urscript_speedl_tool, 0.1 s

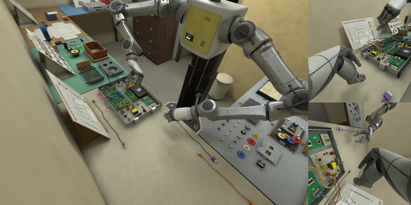R -93 561 621, -39 74 -55, 81 0 -58, 21, tips 14 25 134, 16 76 136, 7 47 80, -11 44 71. L 139 656 494, -32 87 38, 93 21 32, 18, tips 15 -27 135, 16 -74 136, 7 -47 80, -11 -43 71. Base. Camera 760, 5 74 67, 100 -7 0

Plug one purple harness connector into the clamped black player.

speedl(in_tool([0.000, 0.000, 0.000, 0.00, 0.00, 0.00]), a=5) # right
rq_move(204) # right
set_thumb([0.000, 0.000, 0.000]) # right
set_index([0.000, 0.000, 0.000]) # right
set_middle([0.000, 0.000, 0.000]) # right
set_ring([0.000, 0.000, 0.000]) # right
speedl(in_tool([-0.031, 0.155, 0.025, 0.02, 0.42, -0.55]), a=5) # left
rq_move(212) # left
set_thumb([0.000, 0.000, 0.000]) # left
set_index([0.000, 0.000, 0.000]) # left
set_middle([0.000, 0.000, 0.000]) # left
set_ring([0.000, 0.000, 0.000]) # left
set_base([0.000, 0.000, 0.00])
